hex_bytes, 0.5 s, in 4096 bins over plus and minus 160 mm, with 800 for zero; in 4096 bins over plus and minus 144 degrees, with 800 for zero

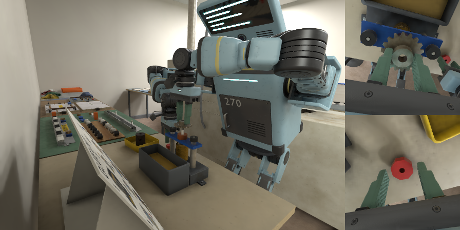R -7 336 809, 0 100 0, -48 0 87, 45. L 42 168 620, -2 100 1, -60 -2 80, 31. Base. Camera 369, 0 24 97, 100 -2 0

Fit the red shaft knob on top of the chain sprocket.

8027F88B18007FF8069808027FB977800800800CDD800800800
